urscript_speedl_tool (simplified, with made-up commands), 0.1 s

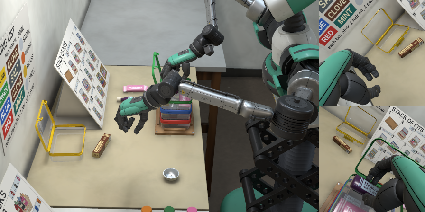R 64 901 1565, -14 98 -14, -99 -14 0, 25, tips 15 28 124, 24 67 125, 7 67 125, -10 43 56, -22 42 51. L -71 870 1242, -9 100 4, 94 10 -32, 15, tips 15 -32 124, 24 -62 125, 7 -62 125, -10 -40 66, -22 -39 59. Base. Camera 1075, 1 54 84, 100 -1 0

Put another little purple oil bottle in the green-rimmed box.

right: speedl(in_tool([-0.002, -0.011, 0.014, -0.05, 0.02, 0.08]), a=5)
right: rq_move(229)
right: set_thumb([0.000, 0.000, 0.000])
right: set_index([0.000, 0.000, 0.000])
right: set_middle([0.000, 0.000, 0.000])
right: set_ring([0.000, 0.000, 0.000])
right: set_little([0.000, 0.000, 0.000])
left: speedl(in_tool([0.000, 0.000, 0.000, 0.00, 0.00, 0.00]), a=5)
left: rq_move(214)
left: set_thumb([0.000, 0.000, 0.000])
left: set_index([0.000, 0.000, 0.000])
left: set_middle([0.000, 0.000, 0.000])
left: set_ring([0.000, 0.000, 0.000])
left: set_little([0.000, 0.000, 0.000])
set_base([0.000, 0.000, 0.00])
